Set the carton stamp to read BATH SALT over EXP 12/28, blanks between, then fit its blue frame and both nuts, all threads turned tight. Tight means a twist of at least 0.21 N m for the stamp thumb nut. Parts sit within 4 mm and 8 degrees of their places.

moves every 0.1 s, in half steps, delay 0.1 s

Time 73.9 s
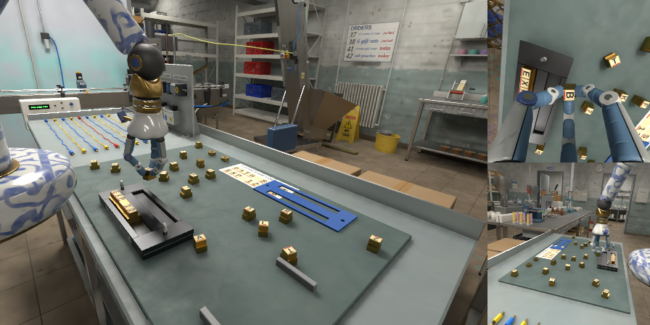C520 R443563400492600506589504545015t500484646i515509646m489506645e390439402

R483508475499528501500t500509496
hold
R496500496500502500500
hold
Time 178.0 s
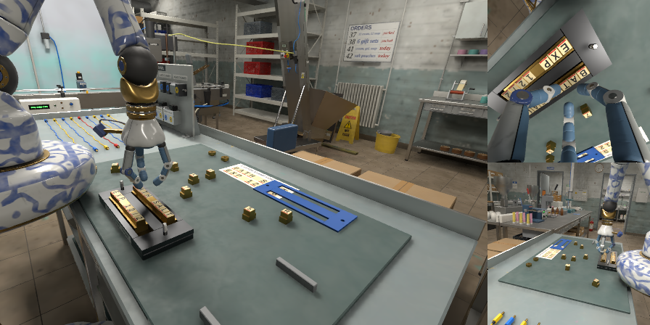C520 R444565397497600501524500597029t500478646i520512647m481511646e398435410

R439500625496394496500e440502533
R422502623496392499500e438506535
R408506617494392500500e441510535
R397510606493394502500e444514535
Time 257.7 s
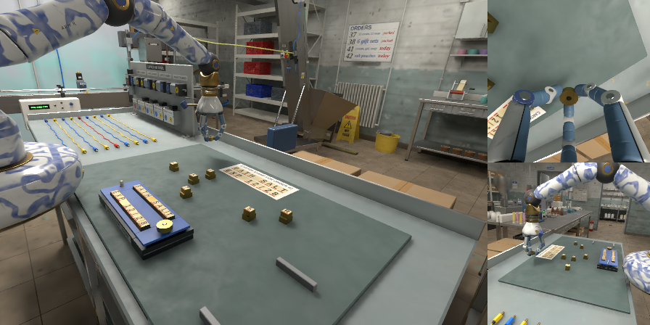C520 R470561482501600501534499594024t500480646i517509646m482510646e416463423

R468490401500410500500
R463498394500402500500
R462500393497402500500m513492493
R462502396497402500500
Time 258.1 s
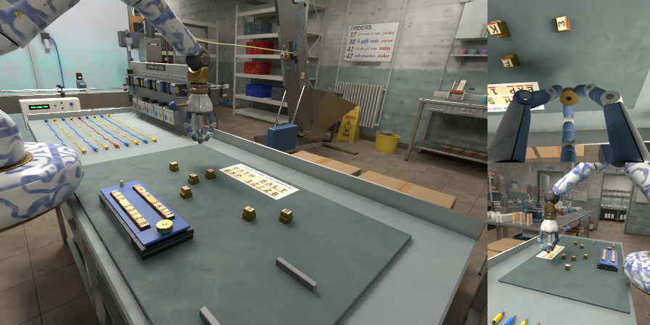C520 R463559461501600502468499595023t500481646i516510646m482510646e415448408

R462502396499400499500
R463500394499400499500
R463500394499400499500
R463500394497402500500
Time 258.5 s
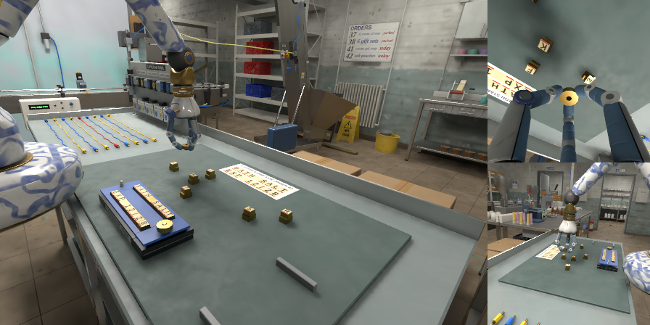C520 R456559440502600502414500550023t500481646i516510646m482510646e413438392

R462500396497402500500
R462500396499402499500i489493495
R463500397499402499500
R466500406499410499500
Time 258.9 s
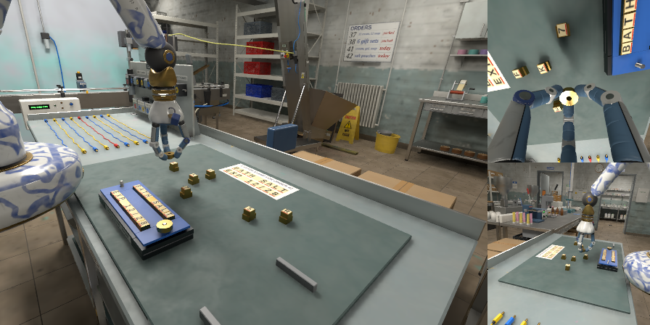C520 R449559419502600502402502483023t500481646i517509646m482510646e408433377

R471502418500422500500
R479502441500444500500
R487500462499466501500e522508474
R493498482499484501500e528512485
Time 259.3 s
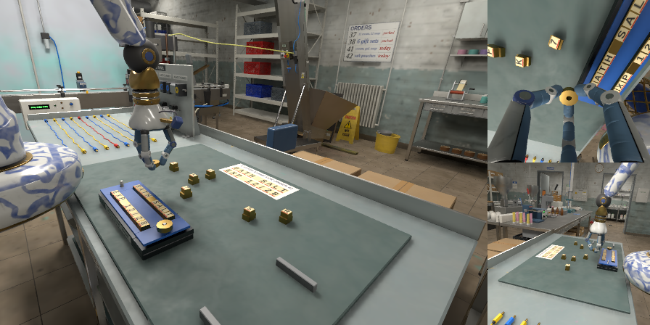C520 R445560406501600503418503443023t500481646i517509646m482510646e405431369

Rt500506497i492497496m508494496e528512497
hold
hold
R497500497 B496501500
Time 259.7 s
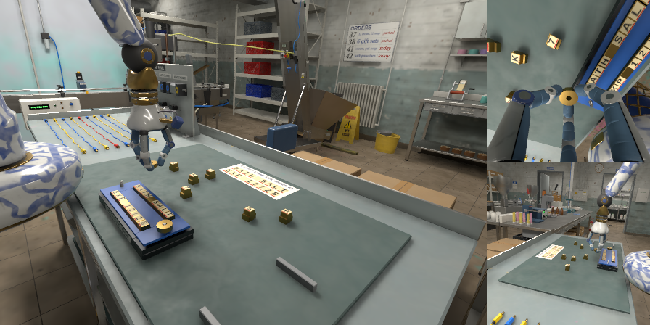C520 R445559405501600502419502442024t500480646i517509646m482510646e405431367

B486505500
B473510500
B464514501
B462514501
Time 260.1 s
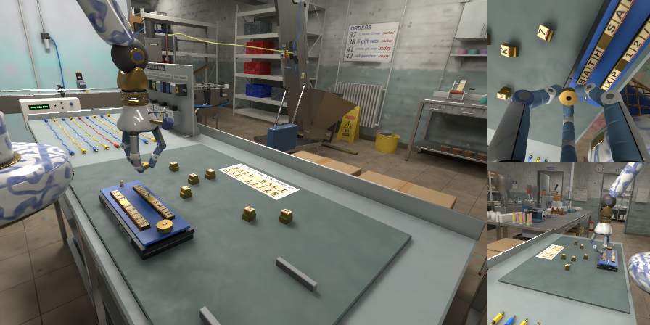C520 R437560403501600502419502442024t500480646i517509646m482510646e400431365

B469511501
B483506500
R519510515499500501500
hold
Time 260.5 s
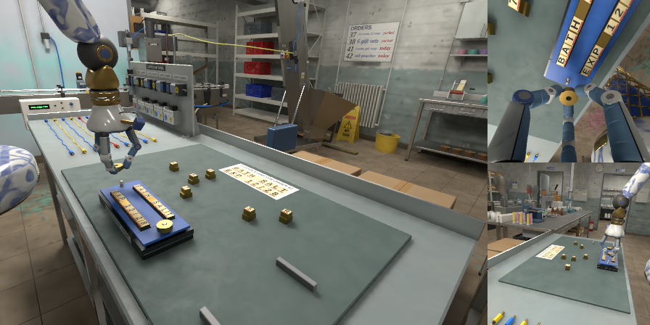C520 R427560399501600503419502442024t500480646i517509646m482510646e391432362

hold
hold
R500498500
hold
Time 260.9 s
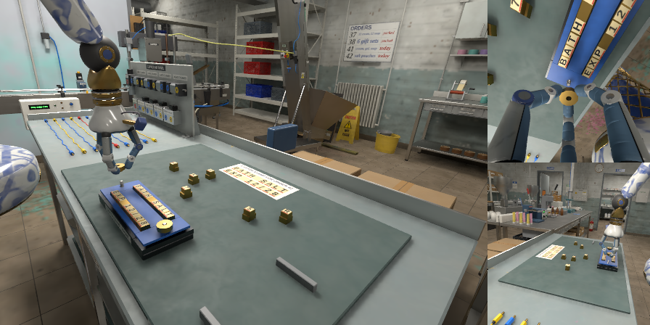C520 R427560399501600503419502442024t500480646i517509646m482510646e391432362

hold
hold
R500506500
R503514500500498500500i493496497
R503524500497498500500e530516495
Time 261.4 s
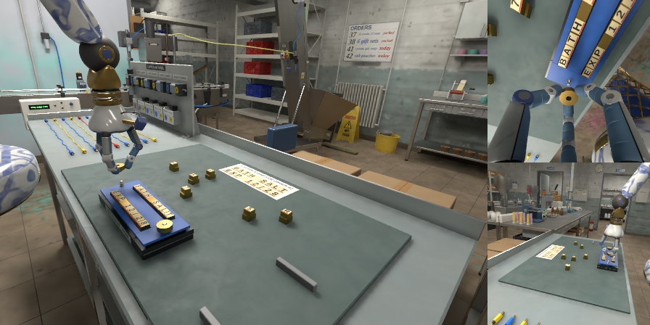C520 R427560399501600503419502441024t500480646i517509646m482510646e392433362

R501530501497498500500e537520494
R500526500e530518495
R500518500e517512497
R500512500e511508500
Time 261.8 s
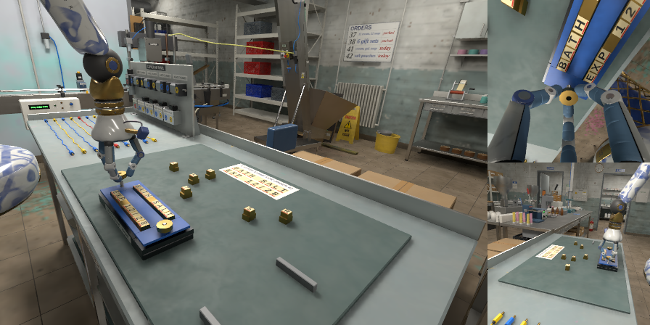C520 R427565399501600501420502440024t500480646i517509646m482510646e397436361

R500510500
R500512500
R500512500
hold
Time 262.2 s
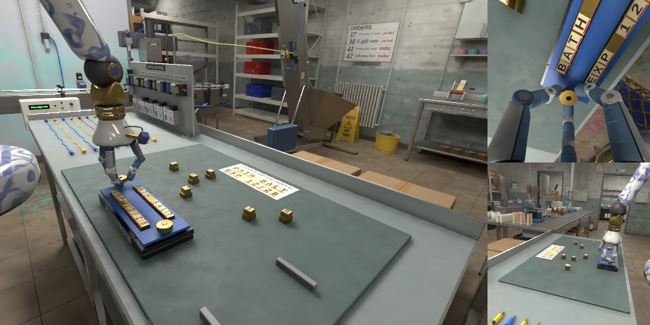C520 R427568399501600501420502440024t500480646i517509646m482510646e400438362

R499502499
R499500499
hold
Rt500509497i492496496m509494496
Rt500508497i493497497m508495496
R499500499500502500500
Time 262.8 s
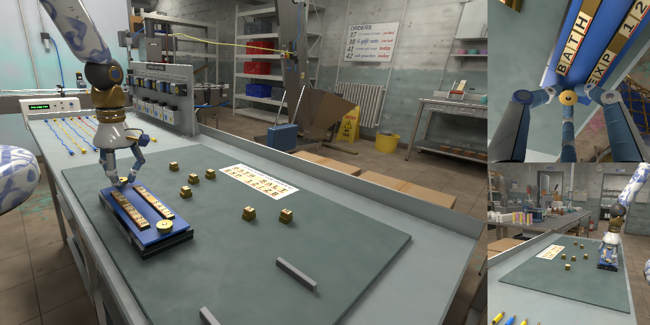C520 R427569399501600501420502440024t500480646i517509646m482509646e400438362

R500498500499514501500i492496497m509494496
R499498501497534503500t500510496i490495496m511493495
R499498501497566503500t500511495i489495494m512492494
R500498500499594501500t500508497i493498497m508494497
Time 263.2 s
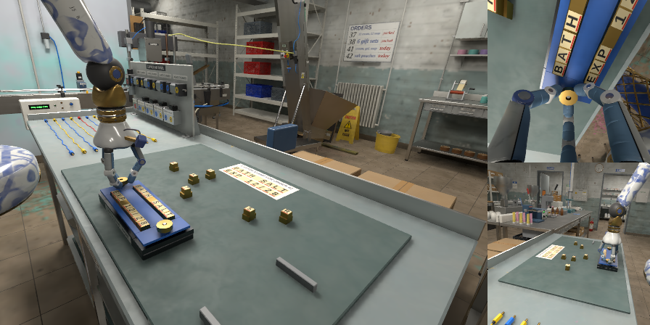C520 R427569399500600500411500455023t500480646i517508646m483510646e400438363

R500498500500612500500i491498496m508493496
R500498500500616500500t500509496i490497496m510492495
R500498500500618500500t500510496i488496495m511491494
R500498500499620499500
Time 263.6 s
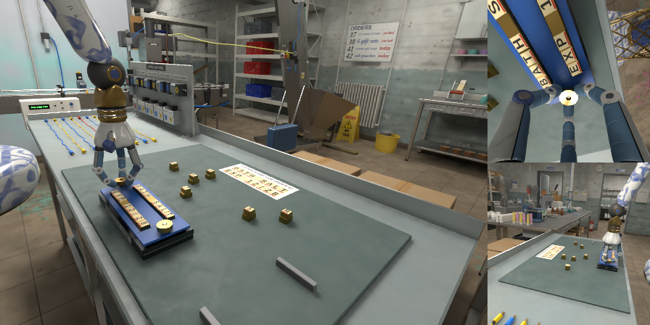C520 R427569399499600500409499542023t500480646i517508646m482510646e397436370

R500498500499618499500m511490494
R501498501500618500500
R501498501500618500500
R501498501500620500500
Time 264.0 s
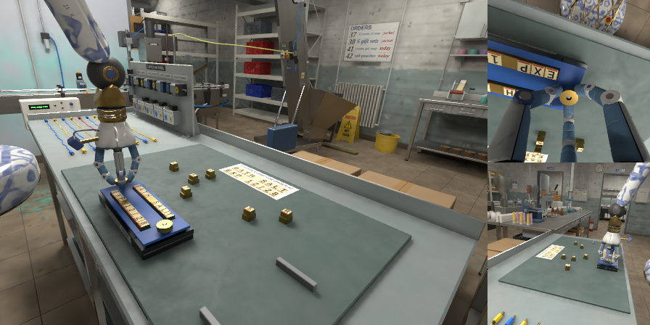C520 R427569399500600500472500596023t500480646i517509646m482510646e394435377

R501498501500620500500
R501498499501618499500
R501498499499618499500
R501498499500618500500
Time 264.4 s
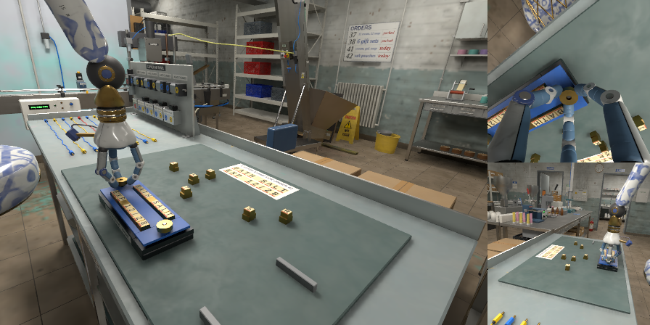C520 R427569399500600500554500584023t500480646i518509646m483510646e391435382

R503498500500618500500
R501498499500620500500
R501498499500620500500
R501498499500620500500
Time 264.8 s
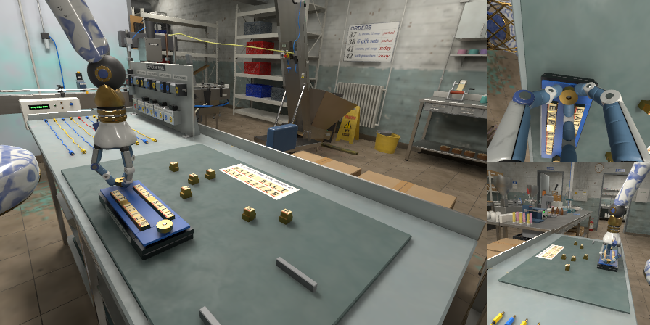C520 R427569399499600500599501514023t500480646i518508646m483510646e388436388

R501498499499618499500
R501498499499618499500t500511495i487497494
R500498497500620500500
R500498497501618499500e481508537
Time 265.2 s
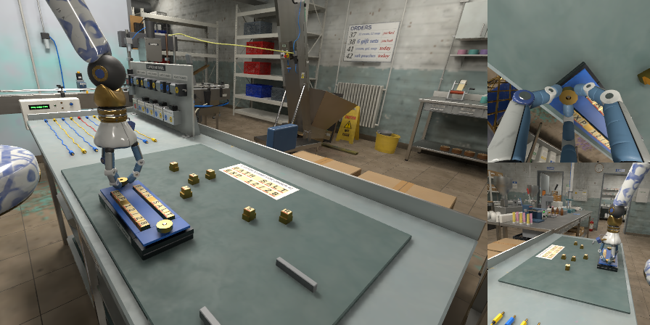C520 R427569399499600500575500434023t500480646i517508646m482509646e385437394

R500498497499618499500
R500498497499618499500
R500498497500620500500
R500498497500618500500
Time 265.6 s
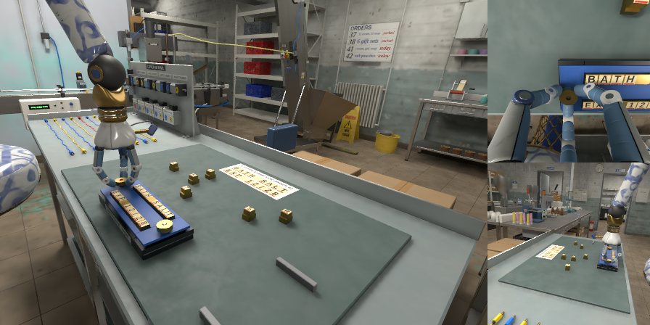C520 R427569399500600500500500400023t500480646i517508646m482509646e381439402

R499498499500618500500
R499498499500618500500
R499498499500616500500
R500496500499608499500
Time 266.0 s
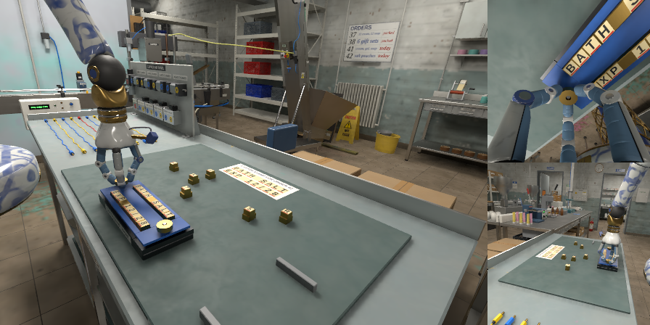C520 R427569399500600500425500434023t500480646i516509646m482509647e378443410

R500496500499582499500
R500498500500552500500
R500498500500526500500
hold
